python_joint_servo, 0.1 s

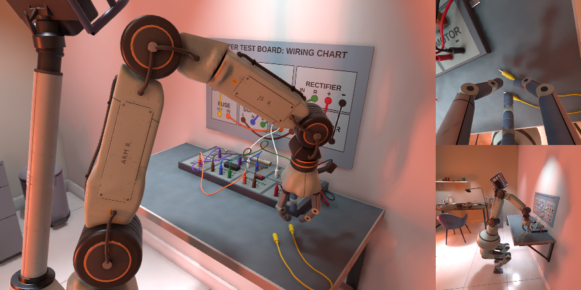R joints 37 -1 112 23 57 94, 377 -189 62, 15 12 -98, -78 -60 -19, 22, tips 0 -19 147, 16 9 147, -16 10 147. Torso joints 19. Base. Camera -260 -480 505, 71 61 -36, 65 -76 1
arm.servo_j([0.643, -0.024, 1.960, 0.398, 0.992, 1.645])
arm.gripper.move(0.022)
arm.move_thumb(0.000, -0.019, 0.147)
arm.move_index(0.016, 0.009, 0.147)
arm.move_middle(-0.016, 0.010, 0.147)
torso.move(0.019)
base.move(0.000, 0.000, 0.000)

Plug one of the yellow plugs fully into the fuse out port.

arm.servo_j([0.635, -0.022, 1.965, 0.397, 0.982, 1.649])
arm.gripper.move(0.020)
arm.move_thumb(0.000, -0.018, 0.146)
arm.move_index(0.014, 0.008, 0.146)
arm.move_middle(-0.015, 0.009, 0.146)
